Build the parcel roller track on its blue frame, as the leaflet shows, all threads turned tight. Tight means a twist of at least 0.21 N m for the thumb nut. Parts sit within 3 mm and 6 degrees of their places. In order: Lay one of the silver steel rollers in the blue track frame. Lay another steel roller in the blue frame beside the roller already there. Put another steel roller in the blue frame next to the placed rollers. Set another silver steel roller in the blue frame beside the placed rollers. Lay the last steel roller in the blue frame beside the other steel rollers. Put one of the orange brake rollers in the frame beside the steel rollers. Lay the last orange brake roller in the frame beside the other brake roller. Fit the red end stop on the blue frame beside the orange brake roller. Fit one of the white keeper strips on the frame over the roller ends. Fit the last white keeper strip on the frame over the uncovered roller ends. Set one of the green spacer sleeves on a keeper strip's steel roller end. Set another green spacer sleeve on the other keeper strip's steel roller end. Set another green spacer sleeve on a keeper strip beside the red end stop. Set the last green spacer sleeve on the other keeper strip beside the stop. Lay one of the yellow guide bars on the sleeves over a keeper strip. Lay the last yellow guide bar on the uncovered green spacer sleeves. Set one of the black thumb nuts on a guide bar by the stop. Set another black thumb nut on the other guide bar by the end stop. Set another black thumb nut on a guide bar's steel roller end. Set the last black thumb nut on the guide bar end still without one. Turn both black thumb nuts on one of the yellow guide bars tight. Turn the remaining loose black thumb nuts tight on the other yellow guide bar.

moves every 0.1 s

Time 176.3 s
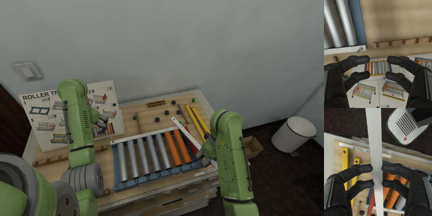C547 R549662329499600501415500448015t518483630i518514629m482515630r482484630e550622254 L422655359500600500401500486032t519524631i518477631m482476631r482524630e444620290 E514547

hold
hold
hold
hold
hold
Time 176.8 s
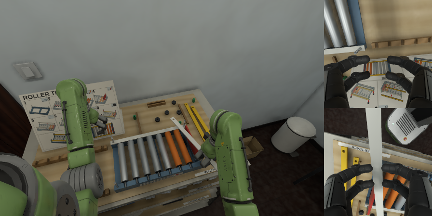C547 R549662329500600501415500448015t518483630i518514629m482515630r482484630e551622255 L422655359501600500401501486032t519524631i518477631m482476631r482524630e445620291 E514547

R501500500500501500500 L501499499
R491499496500508500500 L491499494500502500500
R479498491500517500500 L479499488500504500500e494496495
R469499487500524500500e494502492 L468499483500506500500
R464499486501529500500 L463499481500508500500
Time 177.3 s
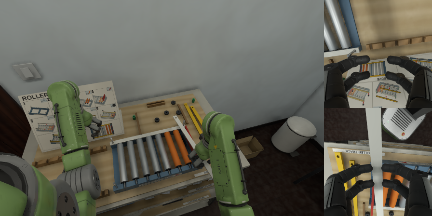C547 R541663326500600501406500467015t518483630i518514629m482515630r482484630e549623252 L414656355500600500400500491032t519524631i518477631m482476631r482524630e442620288 E514547

R463500487501532501500 L464499483500508500500
R464501487500533501500 L469500486500506501500
R464500488500532501500 L478499489500505501500
R464500488500532501500 L486499492500503501500
R464500487500532501500 L493499495
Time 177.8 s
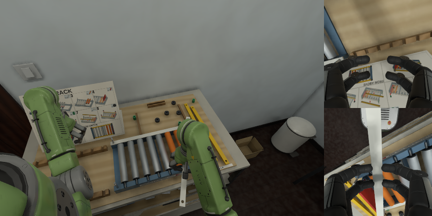C547 R522663320501600502403501525015t518483630i518514629m482515630r482484630e545628251 L400656349500600500400500502032t519524631i518477631m482476631r482524630e438619286 E514547

R464500487500533501500
R464500487500533501500
R463500487500532501500i500492497m500490495r500510495
R464500487500532500500
R465500487500532500500
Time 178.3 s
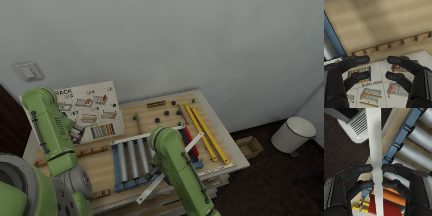C547 R502664314502600501433501575015t518483630i518514630m482515630r482484630e539629252 L399656349500600500400500502032t519524631i518477631m482476631r482524630e437619286 E514547

R467499488500530501500
R470500489500527501500
R477503491501521501500
R485505493501514501500
R493504496500507501500
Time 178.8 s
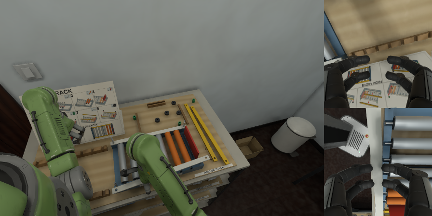C547 R488665309502600501471500596015t518483630i518514630m482515630r482484630e534630254 L399656349500600500400500502032t519524631i518477631m482476631r482524630e438619286 E514547

hold
hold
hold
R499500505500501499500
R496501511500502499500e493495511
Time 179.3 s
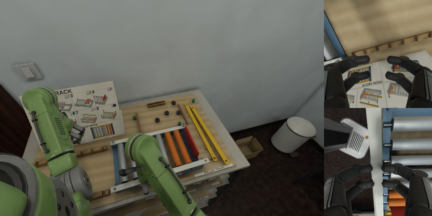C547 R487666310502600500473500596015t518483630i518514630m482515630r482484630e532631255 L399656349500600500400500502032t519524631i518477631m482476631r482524630e437619287 E514547

R495501514501502499500e492494512
R496501512e494495510
R499500507e496498506
R500499501500500500500e498499503
R501499498e499500501
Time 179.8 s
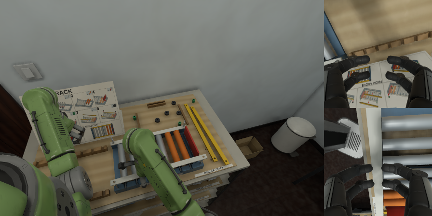C547 R485667315503600501475500597015t518483630i518514630m482515630r482484630e530629258 L399657349500600500400500502032t519524631i518477631m482476631r482524630e438619286 E514547

Re500500501
R501500499501500500500t500504499i500492496
hold
hold
R500499498
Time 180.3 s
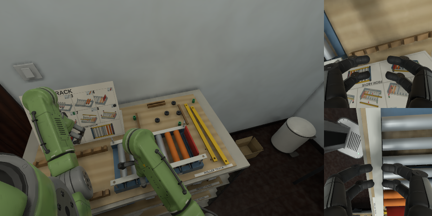C547 R485667315503600501475500597015t518483630i518514630m482515630r482484630e530629259 L399656349500600500400500502032t519524631i518477631m482476631r482524630e438619286 E514547

R499500497e500496500 Le500501501
R499500498
hold
hold
hold
R501501499500501501500
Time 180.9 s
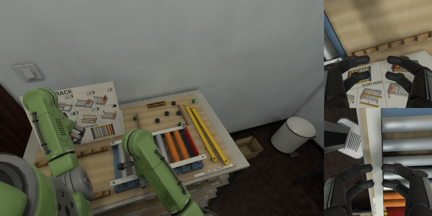C547 R485668315503600501475500597015t518483630i518514630m482515630r482484630e530629258 L399657349500600500400500502032t519524631i518477631m482476631r482524630e438620286 E514547

R501502498
R501504498500501501500
R501504498
R501504499
R500504499
